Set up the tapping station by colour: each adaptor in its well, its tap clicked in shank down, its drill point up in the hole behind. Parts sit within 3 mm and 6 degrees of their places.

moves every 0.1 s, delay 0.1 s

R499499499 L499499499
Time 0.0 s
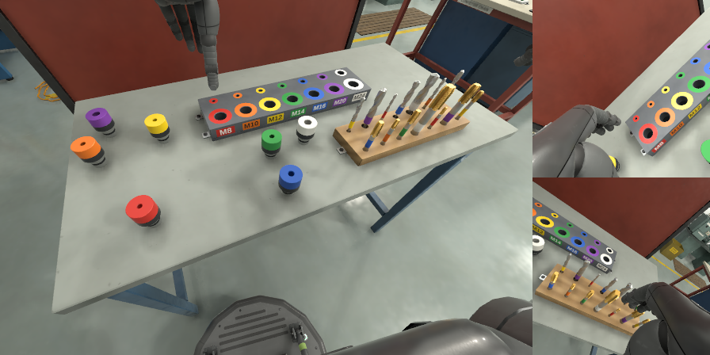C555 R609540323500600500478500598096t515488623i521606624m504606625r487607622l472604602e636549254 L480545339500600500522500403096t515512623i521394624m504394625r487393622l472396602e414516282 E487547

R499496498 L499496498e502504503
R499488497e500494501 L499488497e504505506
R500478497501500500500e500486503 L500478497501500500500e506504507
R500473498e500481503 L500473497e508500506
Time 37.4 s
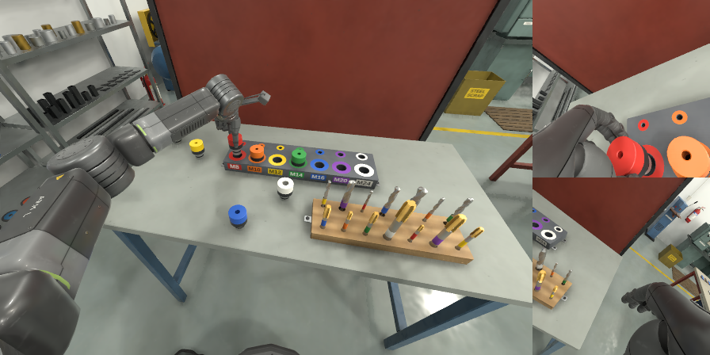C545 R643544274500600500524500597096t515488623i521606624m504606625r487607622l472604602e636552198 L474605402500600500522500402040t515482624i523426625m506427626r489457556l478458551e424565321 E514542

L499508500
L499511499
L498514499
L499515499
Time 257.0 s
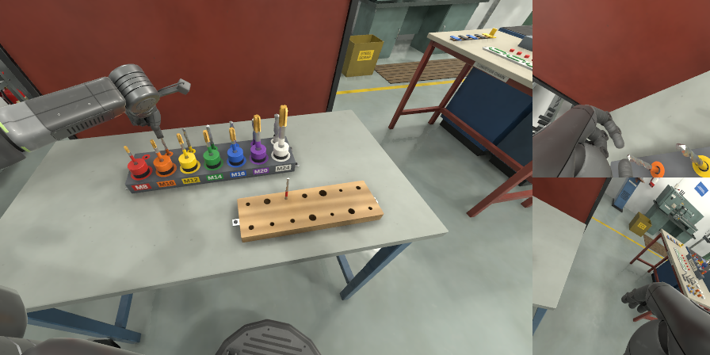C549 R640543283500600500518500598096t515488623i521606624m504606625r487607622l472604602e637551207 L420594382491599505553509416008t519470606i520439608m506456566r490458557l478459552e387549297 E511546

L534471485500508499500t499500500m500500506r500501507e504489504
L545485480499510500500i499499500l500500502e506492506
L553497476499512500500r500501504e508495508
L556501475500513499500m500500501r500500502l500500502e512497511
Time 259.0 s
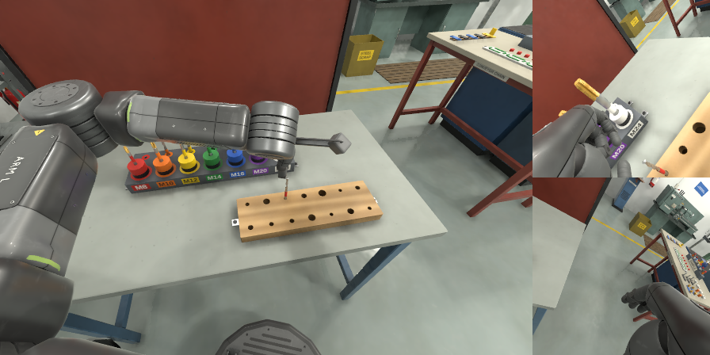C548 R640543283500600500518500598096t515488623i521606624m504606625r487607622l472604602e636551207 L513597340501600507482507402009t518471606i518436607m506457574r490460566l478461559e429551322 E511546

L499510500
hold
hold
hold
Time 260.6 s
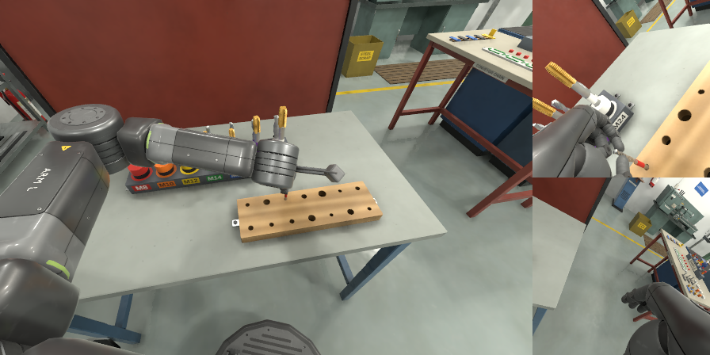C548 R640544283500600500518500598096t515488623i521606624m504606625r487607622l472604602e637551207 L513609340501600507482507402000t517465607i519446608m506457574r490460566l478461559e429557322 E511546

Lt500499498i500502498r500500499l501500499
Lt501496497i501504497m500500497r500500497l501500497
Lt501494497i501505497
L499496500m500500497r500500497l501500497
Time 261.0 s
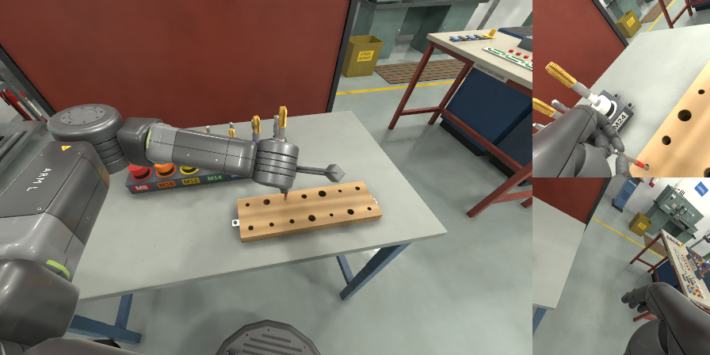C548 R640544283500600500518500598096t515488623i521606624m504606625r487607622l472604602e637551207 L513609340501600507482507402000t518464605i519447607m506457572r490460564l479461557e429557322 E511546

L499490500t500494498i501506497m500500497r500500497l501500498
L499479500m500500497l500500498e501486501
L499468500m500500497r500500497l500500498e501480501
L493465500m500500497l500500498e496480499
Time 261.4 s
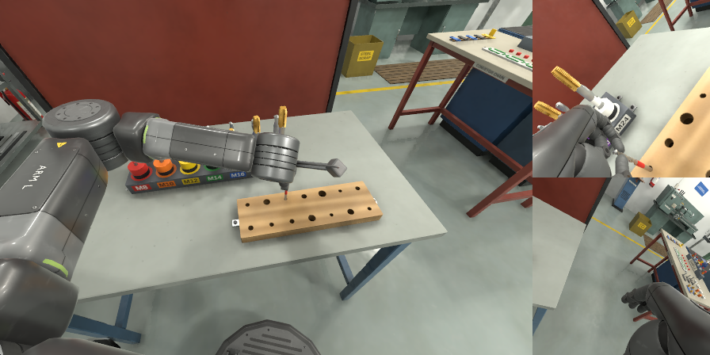C548 R640543283500600500518500598096t515488623i521606624m504606625r487607622l472604602e637551207 L513602340501600507482507402000t517464606i519447608m506457568r490460561l479460554e429553322 E511546

L483472501500498500500m500500497r500499497l500499498e486486497
L469483502500495500500e475490493
L455490504500492500500m500500497r500499498l500499498
L445492505500490500500
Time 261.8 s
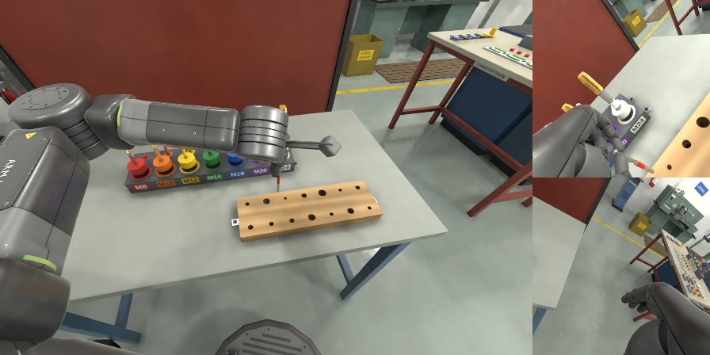C548 R640543283500600500518500598096t515488623i521606624m504606625r487607622l472604602e637551207 L503594341501600508488508401000t517464606i519447608m507457565r490459558l478459552e420549319 E511546

L439495505500489500500
L436494505500489500500m500498499r500499499l500499499
L436494505500489500500e450497470
L436494506499489500500e451496466
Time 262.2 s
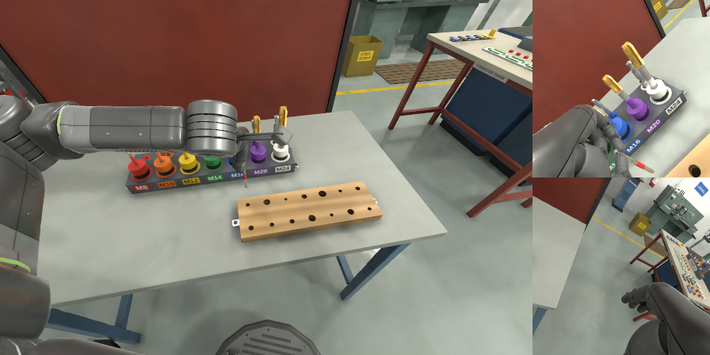C548 R640543283500600500518500598096t515488623i521606624m504606625r487607622l472604602e637551207 L480592343500600508502508400000t517464606i519447608m507455563r490458557l478458551e401549310 E511546

L437494506499489501500r499499499e454498464
L436494506500489501500e458501461
L436494505500489501500e460500458
L436494505500489500500
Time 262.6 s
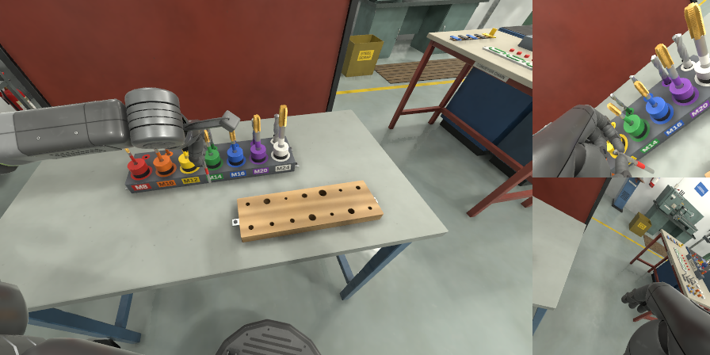C549 R640543283500600500518500598096t515488623i521606624m504606625r487607622l472604602e637551207 L456590345499600507516507402000t517464606i519447608m507455563r490458556l478458551e384548295 E511546

L436494506500489500500
L437495509500489500500
L438494514500488501500
L442494522500488500500
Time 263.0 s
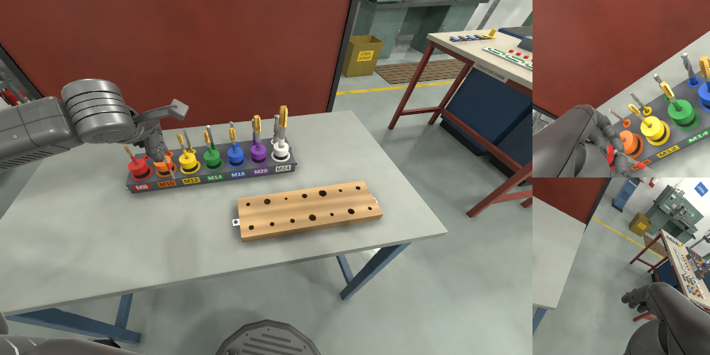C548 R640543283500600500518500598096t515488623i521606624m504606625r487607622l472604602e637551207 L432588349498600507531507405000t517464606i519447608m507455563r490458556l478458551e374549279 E511546

L447494531500489500500
L453494540500490500500
L459495547500490501500
L465498550500491501500
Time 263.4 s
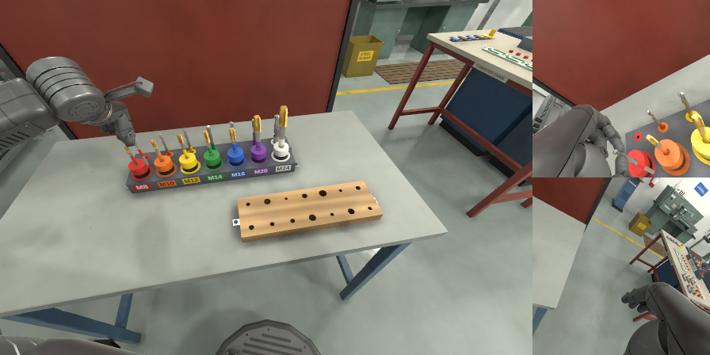C548 R640543283500600500518500598096t515488623i521606624m504606625r487607622l472604602e637551207 L413586362497600506544507410000t517464606i519447608m507455563r490457556l478458551e373550278 E511546

L469502549500492501500e512497523
L475511540501493500500
L483522528501495500500
L491529516501497500500
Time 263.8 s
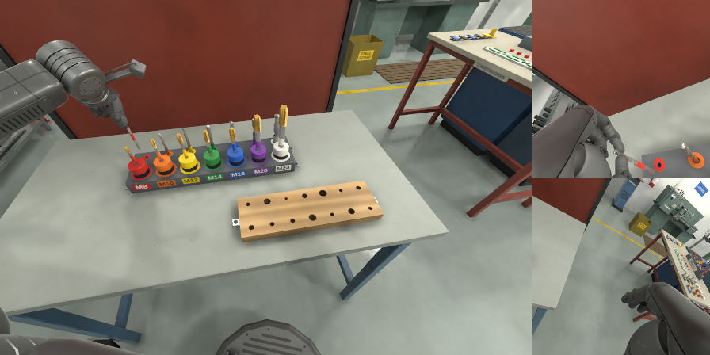C549 R640543283500600500518500598096t515488623i521606624m504606625r487607622l472604602e637551207 L403589377497600506552507415000t517464606i519447608m507455563r490457556l478458551e377550285 E511546

L497526507
L499516502
L500507500
hold
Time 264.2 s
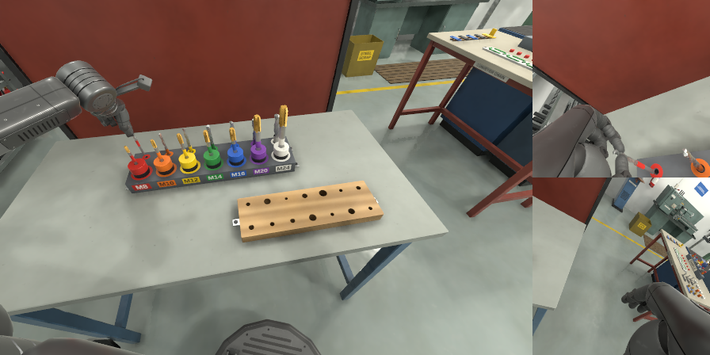C549 R640543283500600500518500598096t515488623i521606624m504606625r487607622l472604602e637551207 L402597379496600506553507415000t517464606i519447608m507455563r490457556l478458551e378551286 E511546

hold
hold
L500499500
hold
hold
L501499500
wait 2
L499502501
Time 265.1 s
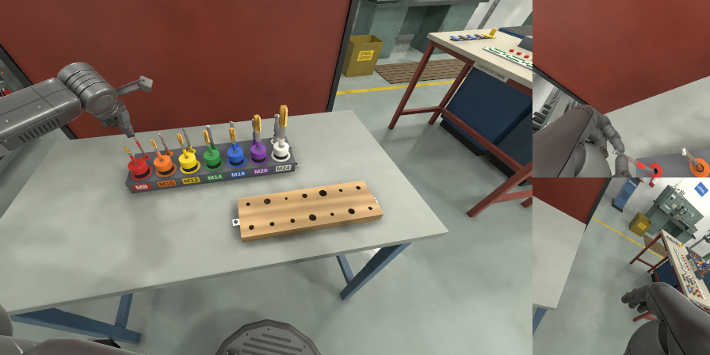C549 R640543283500600500518500598096t515488623i521606624m504606625r487607622l472604602e637551207 L402597379496600506553507415000t517464606i519447608m507455563r490457556l478458551e378551286 E511546

L499505503
L499507503
L499507502
L499508500
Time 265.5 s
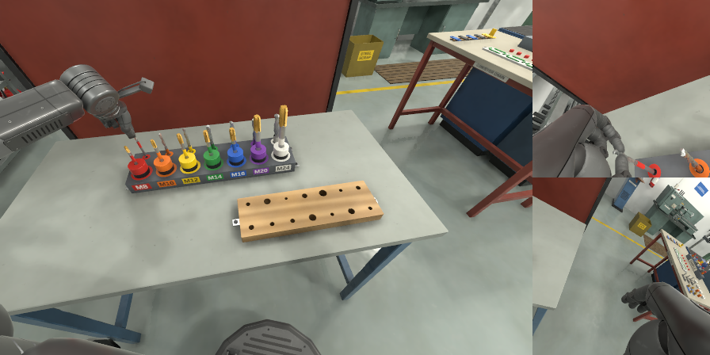C549 R640543283500600500518500598096t515488623i521606624m504606625r487607622l472604602e637551207 L402599380496600506553507415000t517464606i519447608m507455563r490457556l478458551e378552286 E511546

L500510500
L501514499501500501500
L501518499t502494498r500499500
L501517499501500501500
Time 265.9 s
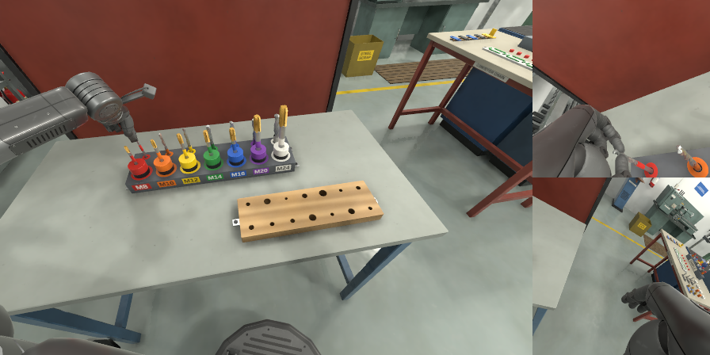C549 R640543283500600500518500598096t515488623i521606624m504606625r487607622l472604602e637551207 L402603380496600507553508415000t517464606i519447608m507455563r490457556l478458551e378554286 E511546

L500513499501500501500
L500507500
hold
hold
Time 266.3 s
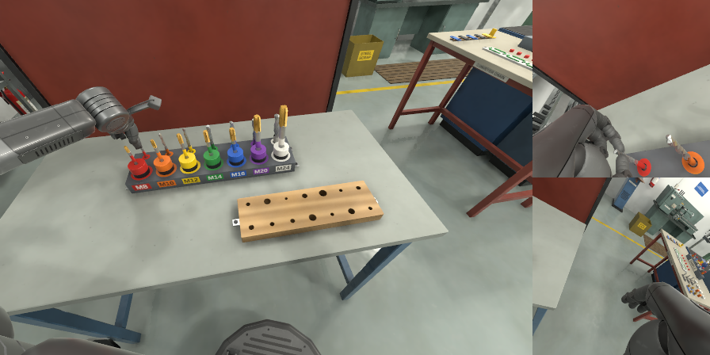C549 R640543283500600500518500598096t515488623i521606624m504606625r487607622l472604602e637551207 L402608380495600508553510416000t518464606i519447608m507455563r490457556l478458551e378555286 E511546

hold
hold
L500501500
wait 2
Lt500497499i500503498
Lt499500500i500501500
Lt500501500i500499500
L499499500t501502500i500498500
L500495500t501502500i500497500
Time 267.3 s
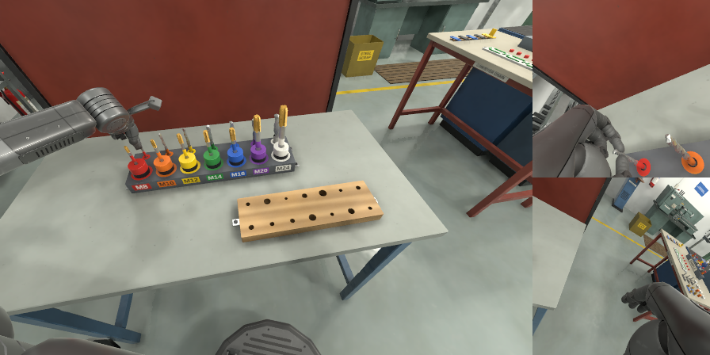C549 R640543283500600500518500598096t515488623i521606624m504606625r487607622l472604602e637551207 L402608380495600508553509416000t517465606i519446608m507455563r490457556l478458551e378555286 E511546

L500489500t500503501
L503478496t500505500i499493500m500501504r500502503l500501503
L505469491t499502500m500502507r500501503e497488496
L510459484m500502507r500502506l501502506e495488492
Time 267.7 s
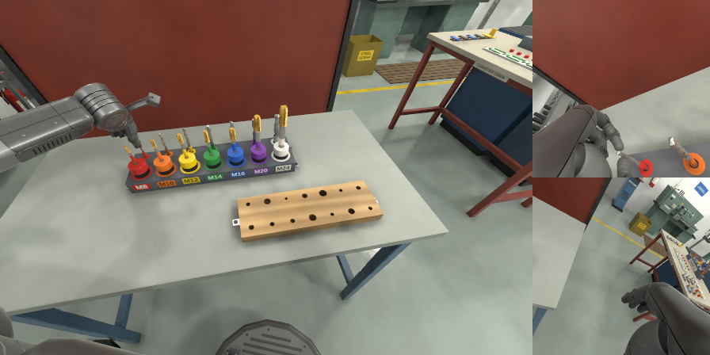C549 R640543283500600500518500598096t515488623i521606624m504606625r487607622l472604602e637551207 L403603378495600508553509416006t518469606i518440608m507455565r490458558l478459552e377553285 E511546

L514455479m500500506l501501503e495489492
L516452475m500500505r500500504e496490493
L516453475r500500502l500500502
L516452475r500500502
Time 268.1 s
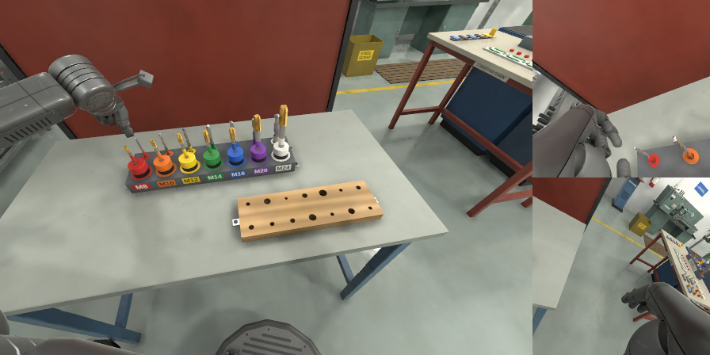C549 R640543283500600500518500598096t515488623i521606624m504606625r487607622l472604602e637551207 L408586370495600508553510416007t517469606i518437608m507457573r490459563l478460556e376548282 E511546

L516453476r500500502
L514457478r500500502l501500502
L512464482
L508475488r500501501
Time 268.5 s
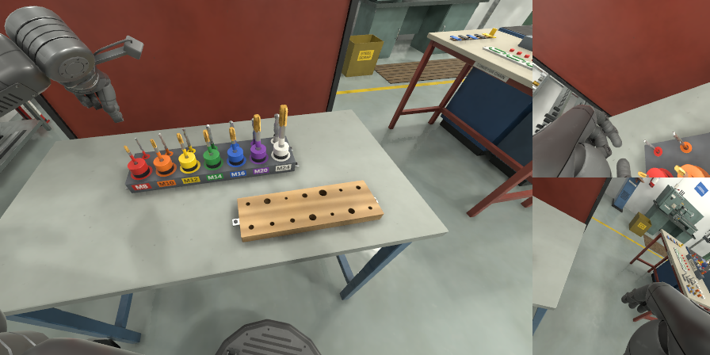C549 R640543283500600500518500598096t515488623i521606624m504606625r487607622l472604602e637551207 L414569361495599508553510416007t517469606i518437608m507457574r490459565l479460559e376545282 E511546

L506483492
hold
hold
hold
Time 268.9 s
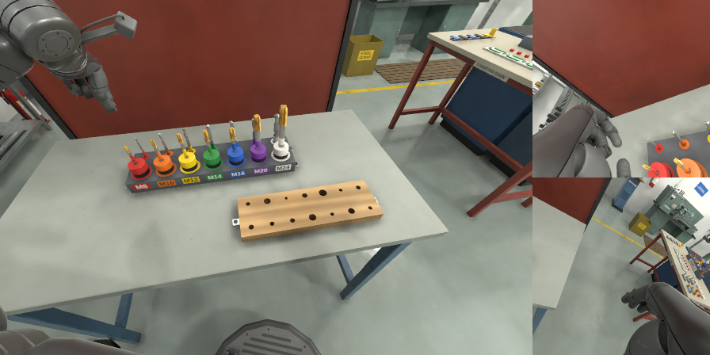C549 R640543283500600500518500598096t515488623i521606624m504606625r487607622l472604602e637551207 L416563358495600508553510416007t517469606i518437608m507457574r490460566l479460559e376544283 E511546

hold
hold
L500499500
hold
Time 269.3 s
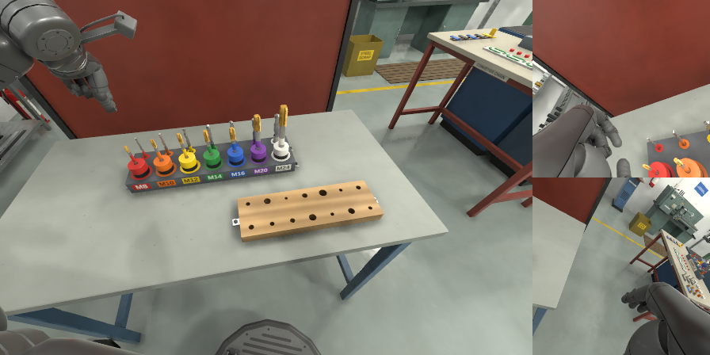C549 R640543283500600500518500598096t515488623i521606624m504606625r487607622l472604602e637551207 L416563358495600508553510416007t517469606i518437608m507457574r490460566l479460559e376544283 E511546

hold
hold
hold
hold
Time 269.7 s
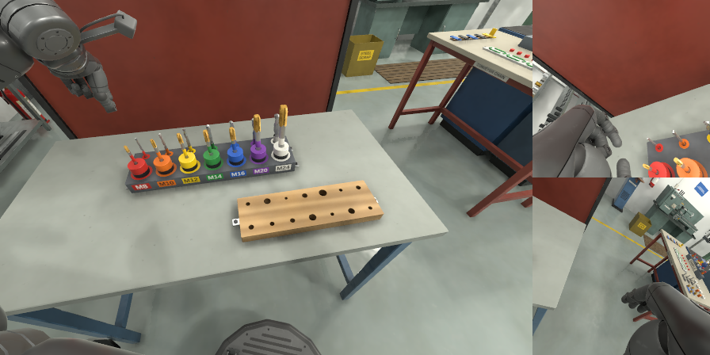C549 R640543283500600500518500598096t515488623i521606624m504606625r487607622l472604602e637551207 L416563358495600508553510416007t517469606i518437608m507457574r490460566l479460559e376544283 E511546

done
